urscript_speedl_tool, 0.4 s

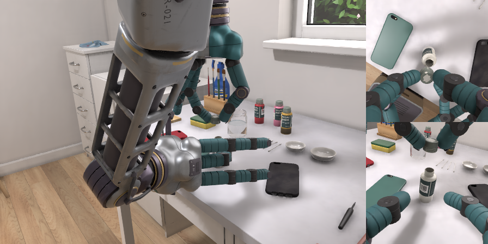R 37 369 772, 50 28 82, 86 -12 -49, 59, tips 0 -45 231, 37 164 207, 0 43 234, -37 164 207. L 73 278 838, 0 100 0, 95 0 -30, 20, tips 0 25 231, 37 -125 232, 0 -23 234, -37 -142 225. Camera 440, -2 34 94, 100 6 0

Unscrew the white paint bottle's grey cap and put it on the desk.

speedl(in_tool([0.020, 0.076, -0.191, 0.00, 0.00, 0.00]), a=5) # right
rq_move(180) # right
set_thumb([0.000, 0.000, 0.000]) # right
set_index([0.000, 0.000, 0.000]) # right
set_middle([0.000, 0.000, 0.000]) # right
set_ring([0.000, 0.000, 0.000]) # right
speedl(in_tool([-0.097, 0.035, 0.018, 0.01, 0.01, -0.17]), a=5) # left
rq_move(248) # left
set_thumb([0.000, 0.000, 0.000]) # left
set_index([0.000, 0.000, 0.000]) # left
set_middle([0.000, 0.000, 0.000]) # left
set_ring([0.000, 0.000, 0.000]) # left
